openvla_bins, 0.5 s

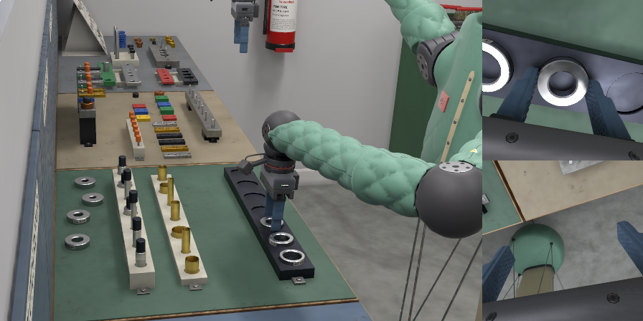R -2 -330 2055, -4 93 36, -14 -36 92, 110. L 69 131 1613, -9 93 35, -22 -36 90, 51. Base. Camera 737, 5 -93 -36

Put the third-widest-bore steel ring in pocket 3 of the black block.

128 128 128 128 128 128 255 128 128 129 128 128 128 154 128 128 128
